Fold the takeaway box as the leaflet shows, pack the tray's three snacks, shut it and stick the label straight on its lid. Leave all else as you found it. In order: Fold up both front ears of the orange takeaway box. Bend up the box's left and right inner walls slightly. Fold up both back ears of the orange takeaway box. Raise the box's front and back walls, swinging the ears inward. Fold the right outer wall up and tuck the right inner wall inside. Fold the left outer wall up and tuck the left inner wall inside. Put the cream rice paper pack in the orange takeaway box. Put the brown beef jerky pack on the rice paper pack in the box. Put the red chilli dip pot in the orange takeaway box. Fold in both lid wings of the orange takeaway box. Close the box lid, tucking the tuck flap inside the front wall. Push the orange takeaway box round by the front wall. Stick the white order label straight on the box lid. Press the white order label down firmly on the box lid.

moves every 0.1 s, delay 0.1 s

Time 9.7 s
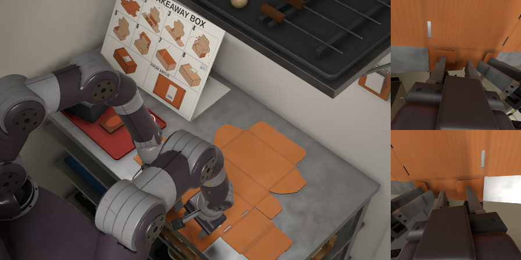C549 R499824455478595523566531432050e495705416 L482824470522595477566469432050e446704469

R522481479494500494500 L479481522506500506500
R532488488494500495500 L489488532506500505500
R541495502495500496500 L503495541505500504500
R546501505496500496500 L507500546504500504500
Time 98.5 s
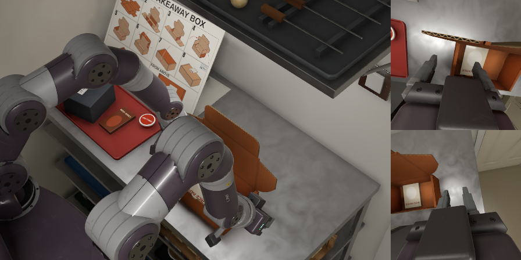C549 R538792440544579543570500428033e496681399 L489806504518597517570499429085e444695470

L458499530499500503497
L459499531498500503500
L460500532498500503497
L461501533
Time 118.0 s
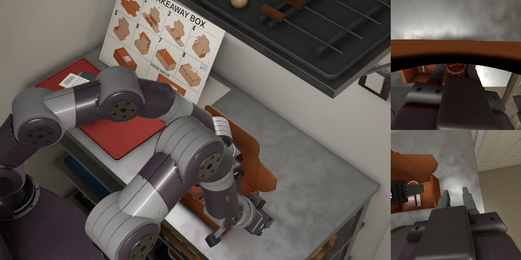C549 R538792440544579543570500428033e496681399 L521806473517598512557500418047e461704453

hold
hold
hold
L500508499
L500519498
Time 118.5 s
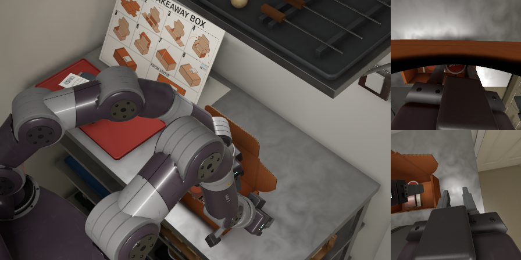C549 R538792440544579543570500428033e496681399 L520807473517598512557500418047e461705453

L500525499
L500526500
L500527501500500499500
L499526501
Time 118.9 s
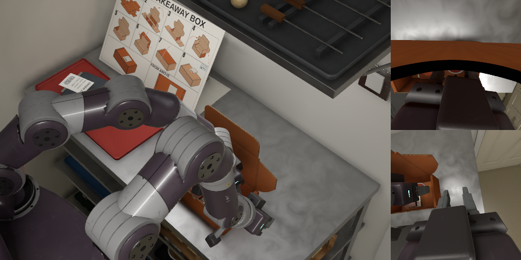C549 R539792440544579543570500428033e496681399 L521818473517598512557500418047e465714454

L499519500
L499510500
L499506500
L499504500
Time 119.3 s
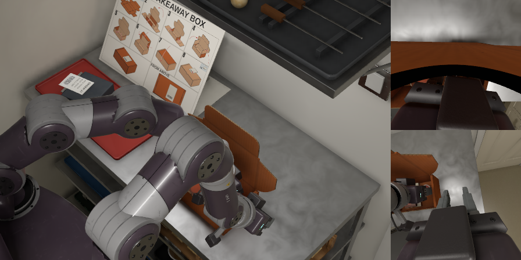C549 R539792440544579543570500428033e496681399 L521826473517598512557500418047e466719455

L499503500
L499503500500500500512
hold
hold
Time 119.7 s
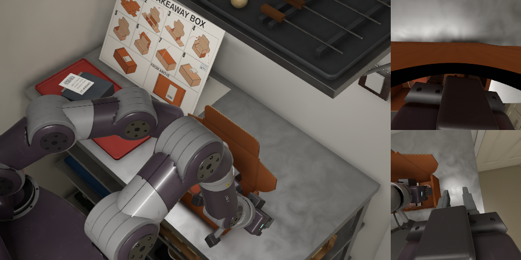C549 R538792440544579543570500428033e496682399 L521828473517598512557500418059e466720455

hold
hold
hold
hold
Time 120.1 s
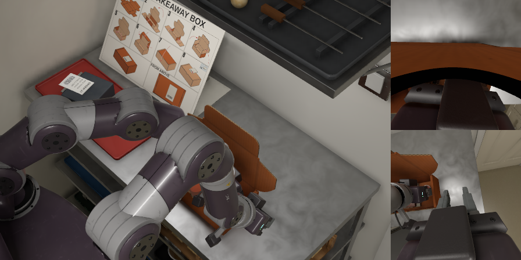C549 R538792440544579543570500428033e496681399 L521828473517598512557500418059e466720455

R498496503500495500500 L495478497
R497493507500490500500 L492457495
R496491507500488500500 L490448493
R496491507500488500500 L489452494499499500495
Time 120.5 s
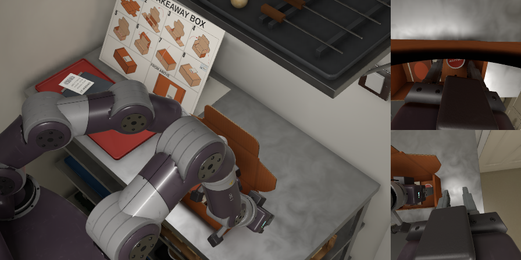C549 R538790442540579547576500436033e496680398 L519816472517598512557500418059e462707453

R497491508500488500500 L489466497497496499500
R497491508499489500500 L490481500496493497496
R497491508500489500500 L490489502495491496500
R497491508500488501500 L487489505495491495490
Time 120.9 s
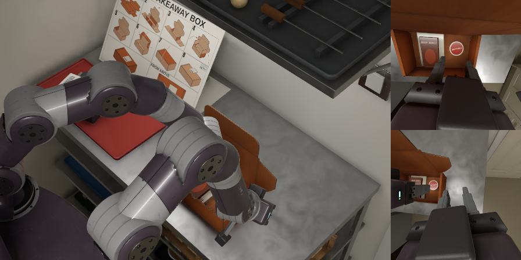C549 R537786445531579553587499450033e497678396 L515803471520597509563494422050e456697453

R496492507500488501500 L478488513500495492500
R496492507500488500500 L469487523506499488494
R497492507500488500500 L465486529509501487500
R498493507500488500500e505499500 L465485530511501487500e462489503
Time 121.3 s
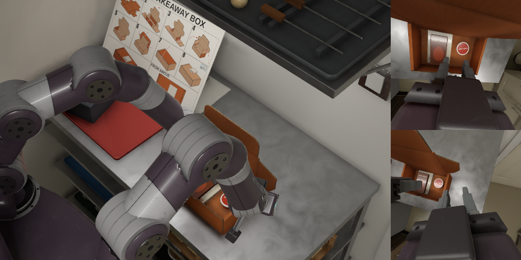C549 R536783449520580557594500467033e499676396 L505799478534593513566487426034e444689456

R500494507500488500500e508499501 L468485530512500488500e459497499
R501495506500488500500e508501501 L471485529512501489500
R502495505500489500500 L476488522509506493500
R502497504500490500500 L481493512504512497500
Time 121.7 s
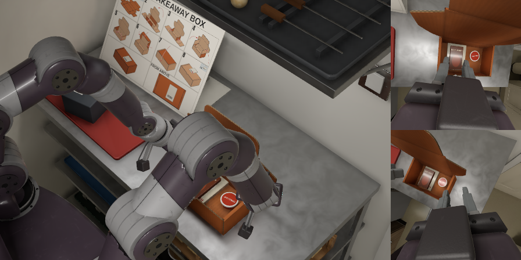C549 R537781452510580559599500484033e502676396 L492793490550582527562488422034e430686457

R504496505500490500500 L484494509502516500500
R505497505500489500500 L483495508501518500500
R505497505500488500500 L483495508501519500500
R505497505500488500500 L485494508502519500500
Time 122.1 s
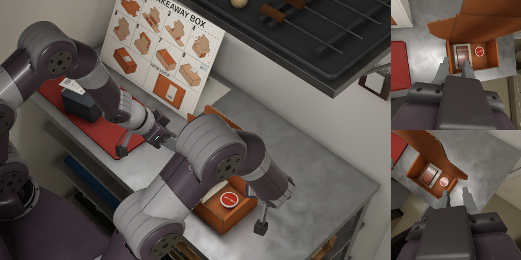C549 R539780454500580560600500500033e506678397 L485790495557581516540489409034e427682466

R505497505500488500500 L488493509502519500500
R505497504500489500500 L492493511501519500500
R506498504500489500500 L497493513501519500500
R506498505500488500500 L502493514502520500500
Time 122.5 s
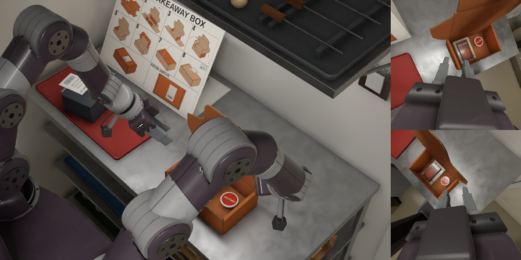C549 R542779456489580559598500518033e510682398 L481787500559580501513492401034e425680475

R506497505500488500500 L505492514502520499500
R506497504500489500500 L506491515502519499500
R506498503500489500500 L507490515502519500500
R506498503500488500500 L507491516502519500500
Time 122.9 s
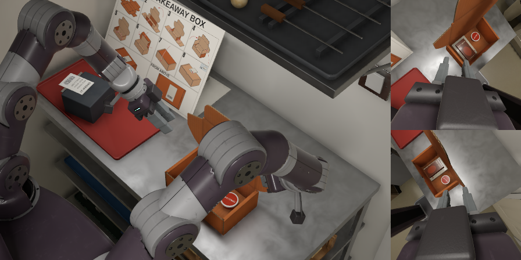C549 R545778459479581555593500536033e514686400 L484784507558580486483495402034e426683482

R506498504500488500500 L507491516502519500500
R507497504500489500500 L507491516502519499500
R505500506500489500500 L507491516501519499500
R502505508500490500500 L507492516501518499500
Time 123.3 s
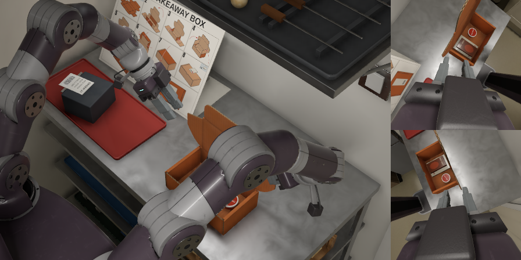C549 R548777461469581550586501552033e518692403 L487780515552581471455497411034e429689488

R499509509500493500500 L508500510502514500500
R495512508 L511511500501508500500
R494510506501499500500 L510513494500504499500
R496506502 L506509494
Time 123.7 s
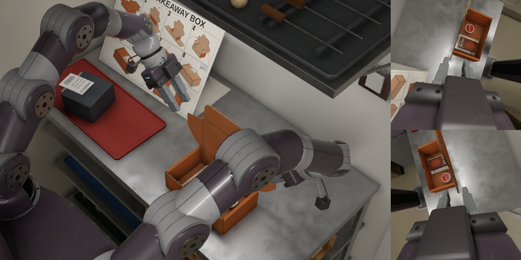C549 R547782465465581547581501559033e520697406 L492782518546581463439498421034e433697492

R498502500 L502504496
R498500500 L500501498
hold
hold
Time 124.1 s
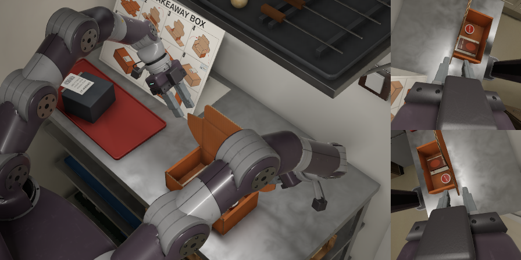C549 R547784465464581547580501560033e520698407 L493784517546581463439498421034e434697492

hold
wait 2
R498498500 L500499498
hold
R499499499
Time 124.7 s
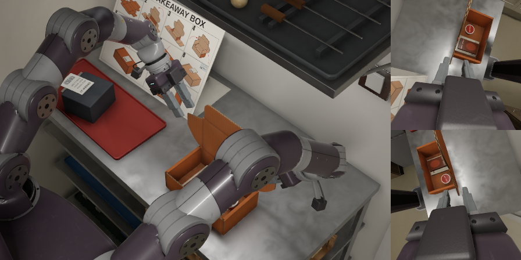C549 R547783466465581547580501559033e520698407 L493784516546581463439498421034e434697492

hold
hold
R495508503499498500497 L507509496501502500496
R492516507499497501493 L513518494501503501492
R492518508 L513518493
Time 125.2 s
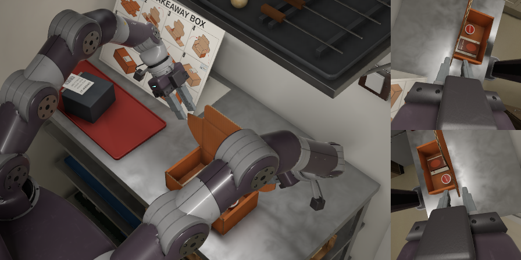C549 R545787467463581545579502561026e521701409 L496787516545581463437499422026e436700492

R493515507500499500492 L509519491499501500492
R494510505 L506517491
R496504502501501499492 L503505497501499500492
R495500498502508498500 L498500495502492499500
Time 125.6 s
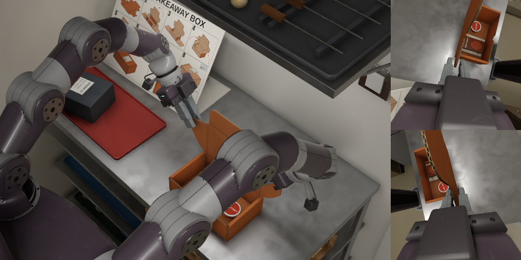C549 R543792470463581545579502562010e520703411 L500793513545581462437499422010e439703492

R493498495502515497496 L495498493503485498496
R492498494502517497500 L494498493503483497500
R493499495502518497500 L495499493503483497497
R493500497502518497500 L497500494503482497500
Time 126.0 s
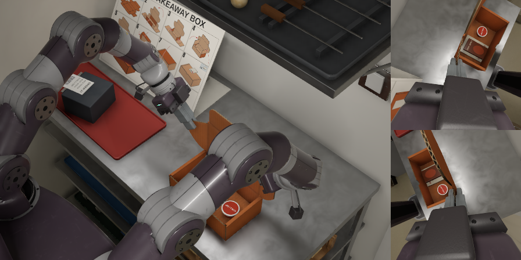C549 R540792468479580556591496540007e516694408 L497793510555580478457504410002e436695487

R493501497503518497497 L497500494503482497500
R492501496503518497500 L497500493503482497500
R492500496502518498500 L497500492503482497500
R492501497503518498500 L496500492503483497500
